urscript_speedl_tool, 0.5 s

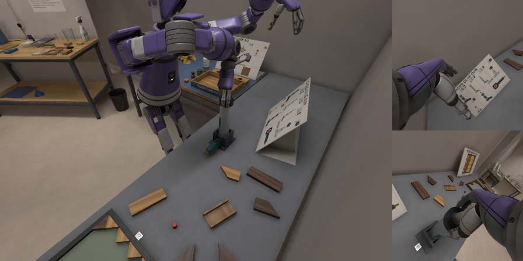R 130 456 710, 1 100 0, -28 0 -96, 59, tips 16 9 125, 24 83 126, 6 84 125, -10 43 56. L 380 212 893, 0 100 0, -74 0 68, 96, tips 15 12 123, 21 -106 124, 4 -106 125, -13 -107 122. Base. Camera 1546, -2 67 74, 100 3 0

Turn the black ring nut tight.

speedl(in_tool([0.000, 0.001, 0.000, -0.01, 0.00, 1.97]), a=5) # right
rq_move(138) # right
set_thumb([-0.003, -0.010, 0.002]) # right
set_index([0.001, 0.004, 0.000]) # right
set_middle([0.001, 0.006, 0.002]) # right
set_ring([0.000, 0.000, 0.000]) # right
speedl(in_tool([0.000, 0.000, 0.000, 0.00, 0.00, 0.00]), a=5) # left
rq_move(0) # left
set_thumb([0.000, 0.000, 0.000]) # left
set_index([0.000, 0.000, 0.000]) # left
set_middle([0.000, 0.000, 0.000]) # left
set_ring([0.000, 0.000, 0.000]) # left
set_base([0.000, 0.000, 0.000])
